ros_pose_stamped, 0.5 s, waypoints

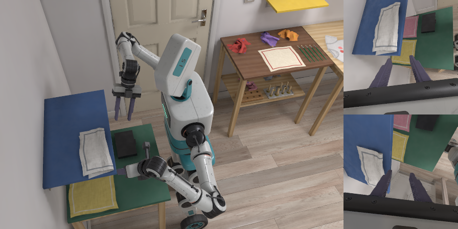R 364 26 1251, 29 37 -88, -95 0 -31, 52. L 391 313 1242, 43 -50 -75, -90 -26 -34, 52. Base. Camera 378 1025 2419, -16 -63 -76, -97 24 1
right_pose: {position: {x: 0.3640, y: 0.0263, z: 1.2514}, orientation: {x: -0.706, y: 0.666, z: 0.025, w: 0.241}}
right_gripper: {position: 0.0524}
left_pose: {position: {x: 0.3909, y: 0.3131, z: 1.2422}, orientation: {x: 0.713, y: -0.608, z: 0.347, w: 0.054}}
left_gripper: {position: 0.0522}
base: {forward: 0.0000, left: 0.0000, turn_left: 0.000}

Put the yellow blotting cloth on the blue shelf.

right_pose: {position: {x: 0.3639, y: 0.0264, z: 1.2510}, orientation: {x: -0.706, y: 0.666, z: 0.025, w: 0.241}}
left_pose: {position: {x: 0.3753, y: 0.2452, z: 1.2457}, orientation: {x: 0.664, y: -0.700, z: 0.262, w: 0.038}}
base: {forward: -0.0001, left: 0.0000, turn_left: 0.000}
